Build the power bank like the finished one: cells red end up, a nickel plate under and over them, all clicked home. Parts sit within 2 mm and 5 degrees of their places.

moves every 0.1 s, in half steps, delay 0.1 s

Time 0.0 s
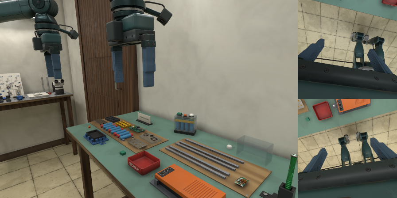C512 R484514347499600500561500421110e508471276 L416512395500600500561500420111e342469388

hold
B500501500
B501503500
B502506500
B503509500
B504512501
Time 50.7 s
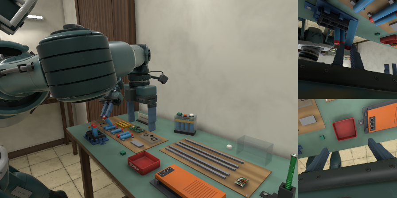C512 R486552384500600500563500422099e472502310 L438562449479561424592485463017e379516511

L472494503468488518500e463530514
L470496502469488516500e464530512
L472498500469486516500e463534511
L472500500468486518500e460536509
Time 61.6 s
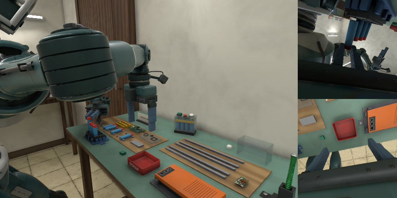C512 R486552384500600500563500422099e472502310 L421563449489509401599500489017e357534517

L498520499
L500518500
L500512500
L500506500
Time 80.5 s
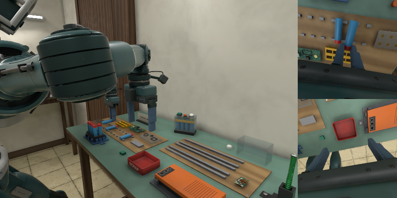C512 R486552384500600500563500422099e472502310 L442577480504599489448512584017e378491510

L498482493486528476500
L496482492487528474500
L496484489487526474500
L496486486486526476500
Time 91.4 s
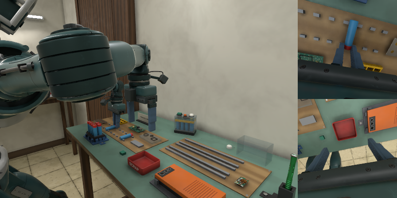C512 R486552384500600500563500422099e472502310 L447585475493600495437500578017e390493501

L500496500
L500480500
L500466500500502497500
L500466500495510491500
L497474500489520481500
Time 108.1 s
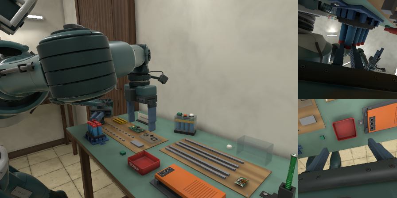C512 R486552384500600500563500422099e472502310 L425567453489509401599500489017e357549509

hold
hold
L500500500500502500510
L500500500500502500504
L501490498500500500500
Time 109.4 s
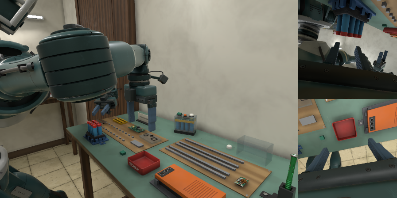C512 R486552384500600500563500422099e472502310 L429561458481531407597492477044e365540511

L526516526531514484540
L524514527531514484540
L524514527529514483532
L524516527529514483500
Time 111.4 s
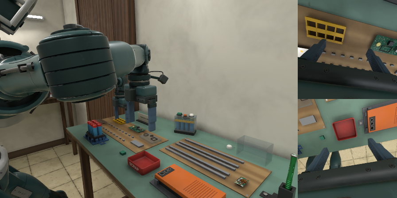C512 R486552384500600500563500422099e472502310 L454580484499600499563500422103e383520508

hold
hold
L491494521
L485488541
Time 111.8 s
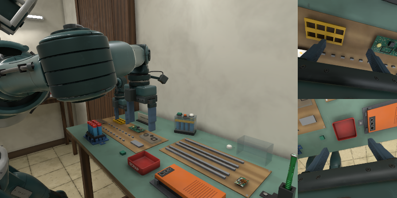C512 R486552384500600500563500422099e472502310 L454580484500600500563500422103e383521508

L478482556
L475484560
L481502546
L489520530
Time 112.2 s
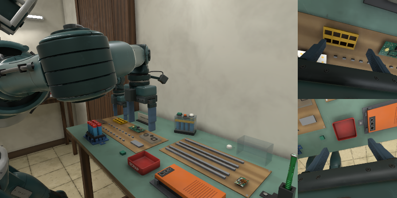C512 R486552384500600500563500422099e472502310 L450577494500600500563500422103e377519512

L494520513
hold
hold
hold
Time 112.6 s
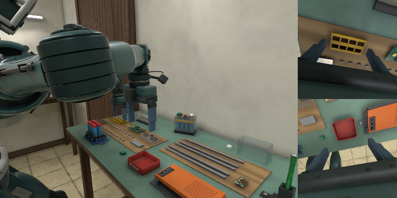C512 R486552384500600500563500422099e472502310 L448580498500600500563500422103e375520513

L501510498
L501520498500502500500
L500524500
L500520500
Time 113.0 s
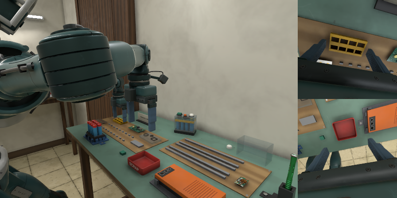C512 R486552384500600500563500422099e472502310 L449583498500600500562500422103e375521513

L500514500
L500508500
hold
hold
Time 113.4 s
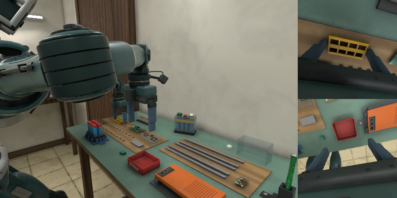C512 R486552384500600500563500422099e472502310 L449585498500600500562500422103e375522512

L500500500501500498484
hold
hold
hold
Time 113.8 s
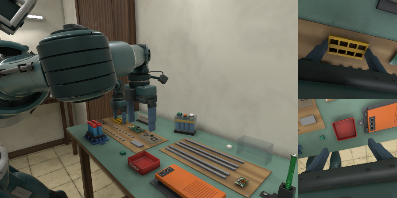C512 R486552384500600500563500422099e472502310 L449585498501600500562500422091e375522513

L500498500
L500484497499500502495
L498466493
L490460474500500500500
L482462452
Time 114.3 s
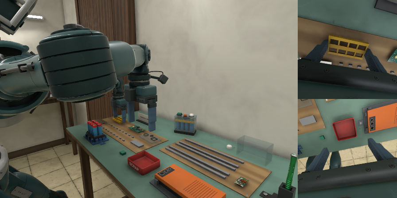C512 R486552384500600500563500422099e472502310 L448582497500600500562500422091e375521513

L476464432e496482505
L470464419e500478503
L466464411
L465464410
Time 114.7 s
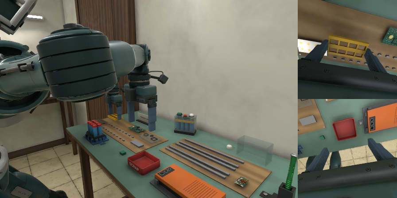C512 R486552384500600500563500422099e472502310 L443574484500600501562500422091e374517514

L466462408
L466462408497498500500
L466464408
L467466414
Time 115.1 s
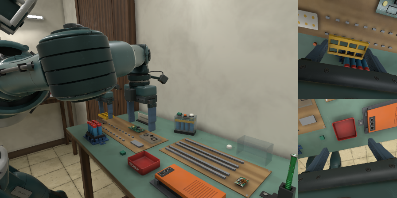C512 R486552384500600500563500422099e472502310 L435566465500600500563500422091e377514513

L470470422
L474480433
L482502455
L492520475
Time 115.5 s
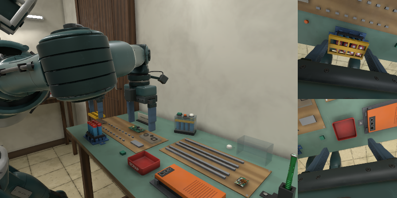C512 R486552384500600500563500422099e472502310 L428561448500600500563500422091e384511508

L498520490
hold
L500502500
hold
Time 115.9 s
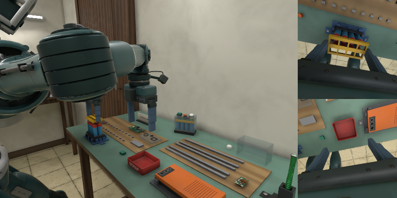C512 R486552384500600500563500422099e472502310 L427564445500600500563500422091e385513507

L500502500
L500510500501502498500
L500520500504504498500
L500520500
L500516500
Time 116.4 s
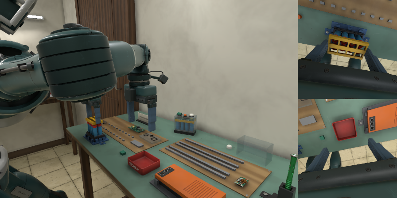C512 R486552384500600500563500422099e472502310 L427566445501600502562501421091e385514507

L500512500
L500512500
L500510500
L500506500
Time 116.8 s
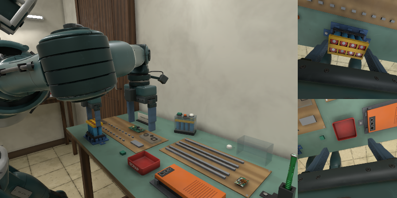C512 R486552384500600500563500422099e472502310 L427569445501600502562501421091e385515507

hold
hold
L499502502500500500510
L499502502500500500508
L500502500
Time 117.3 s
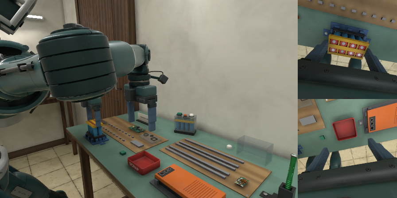C512 R486552384500600500563500422099e472502310 L427569445500600501562501421094e385516507

hold
L500490500
L500472500
L498460512500498500504
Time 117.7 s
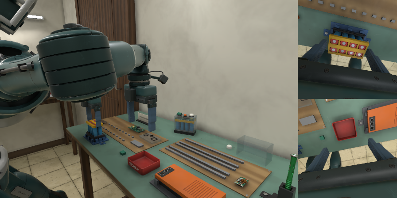C512 R486552384500600500563500422099e472502310 L427568445501600501561501421099e385516507

L495456532
L490472561500498500500
L485498583
L482516599500498500500
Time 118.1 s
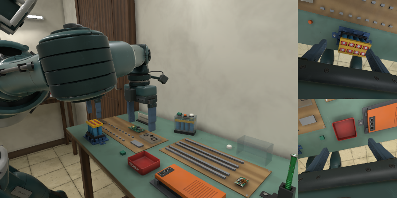C512 R486552384500600500563501422099e472502310 L425562456501600501563501422103e376512513

L481524603499498502500
L480524605499496502500
L480524605
L480524605
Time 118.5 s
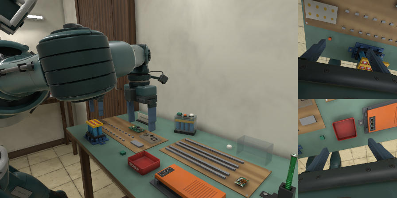C512 R486552384500600500563501422099e472502310 L421566478500600500564500423103e359514520

L481526603502498501500
L484534590
L487546567
L492552542500498500500
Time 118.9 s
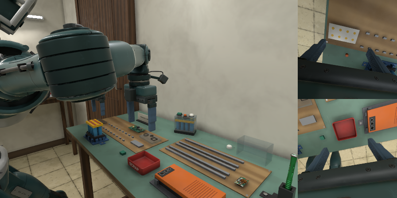C512 R486552384500600500563500422099e472502310 L418572496500600500565500424103e349515522

L497548520
L498534506
L500516500
hold
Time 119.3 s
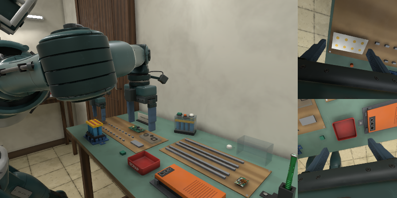C512 R486552384500600500563500422099e472502310 L418581500500600500566500424103e346519522

hold
hold
L504506498
L508512496
L507514498500502500500
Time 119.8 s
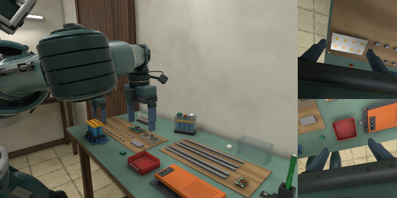C512 R486552384500600500563500422099e472502310 L419582499500600500566500424103e347520522

L504510498
L501510498
L500510500
L500508500
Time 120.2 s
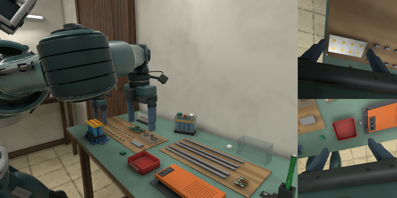C512 R486552384500600500563500422099e472502310 L419584499500600500565500424103e348521522

L500506500
hold
hold
L500498500500500500484
hold
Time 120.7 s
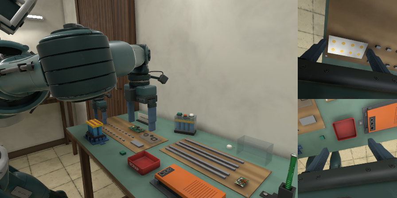C512 R486552384500600500563500422099e472502310 L419585499500600500565500424103e348521522

hold
hold
L500498500
L500484500
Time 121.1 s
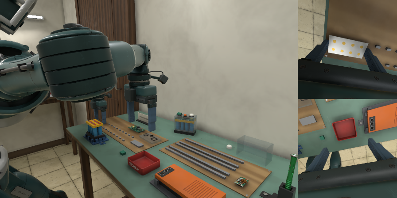C512 R486552384500600500563500422099e472502310 L419585499500600500565500424091e348521522

L500464500500500500495e503478503
L502446494
L504434485
L507428462500502500500
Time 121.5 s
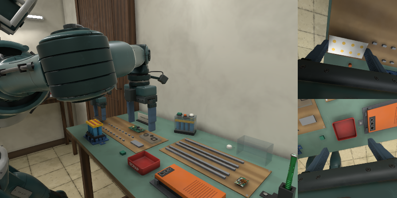C512 R486552384500600500563500422099e472502310 L419578499500600500565500424090e348518522

L510434439
L514452416
L517472403500502500500
L517488396
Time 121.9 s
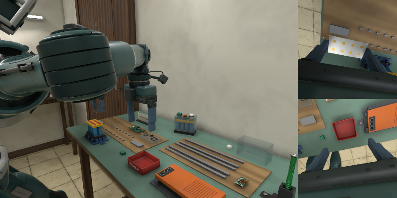C512 R486552384500600500563500422099e472502310 L421565484500600501564500423090e358513521

L517494396497502500500
L516496397497502500500
L516498400e572496468
L514498409500502500500
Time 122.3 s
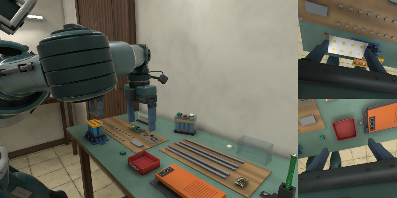C512 R486552384500600500563500422099e472502310 L425563462500600500563500422090e374513514

L511498422
L510498439
L508498455498502499500
L504498475
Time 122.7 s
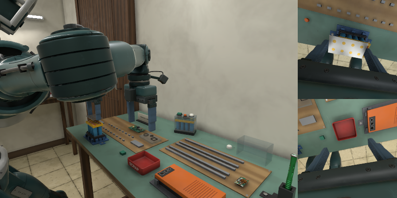C512 R486552384500600500563500422099e472502310 L427563448500600501562501422090e383512509

L502500491
L500500500
hold
L500502500
L500512500
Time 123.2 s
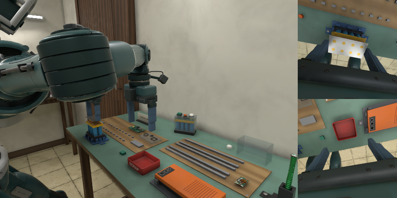C512 R486552384500600500563500422099e472502310 L427563445500600500562500421090e385512507

L500522500501500498500
L500520500
L500514500
L500508500
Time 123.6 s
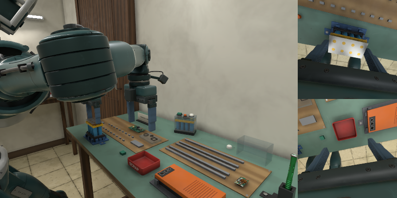C512 R486552384500600500563500422099e472502310 L427566445501600501562500421090e385514507

L502504501
L502502501
hold
hold
